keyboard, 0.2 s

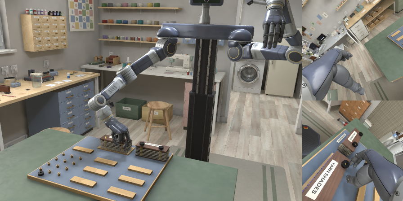R -136 583 1174, 0 100 0, 95 0 -30, 31, tips 15 24 124, 23 70 125, 6 70 125, -10 40 66, -22 39 59. L 461 70 1059, 0 100 0, 36 0 93, 96, tips 15 12 123, 21 -106 124, 4 -106 125, -13 -107 122, -28 -104 102. Base. Camera 1482, 1 29 96, 100 -3 0

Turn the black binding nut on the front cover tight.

R> r4
